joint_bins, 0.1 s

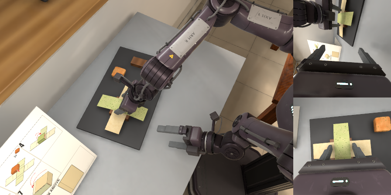R joints 100 22 -111 78 -66 -16 -17, 663 -142 55, 48 -15 -86, -29 -96 0, 66. L joints 130 -6 -135 128 -56 -54 -61, 493 6 114, 88 -23 -42, -41 10 -91, 110. Torso joints 695. Base. Camera 574 264 835, -1 -49 -87, -100 -4 3

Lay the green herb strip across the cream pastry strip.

131 134 132 135 126 130 129 152 128 128 128 128 128 128 128 255 128 128 128 128
